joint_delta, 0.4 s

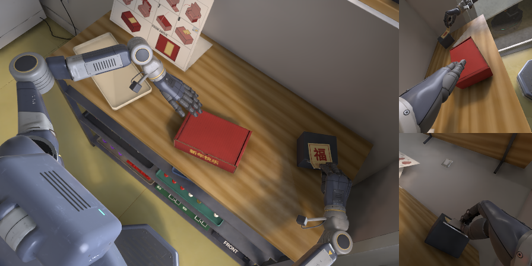R joints 54 54 -60 47 -36 47 79, 694 -333 921, 70 44 -57, 48 31 82, 0, tips 16 44 123, 25 52 125, 8 54 125, -10 40 61, -21 39 55. L joints 52 87 -88 80 112 -68 -43, 520 197 927, -9 2 -100, -39 92 5, 29, tips 56 -104 75, 27 -143 97, 4 -153 102, -18 -145 98, -40 -123 85. Torso joints 531. Base. Camera 104 -196 1889, 38 23 -89, 65 -76 8

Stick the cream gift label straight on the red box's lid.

R596528445646465451619500t504528485i494482491m497483491r500501496l500501497 L500500500500500500500499t500500500i500500500m500500500r500500499l500500500 B500500500
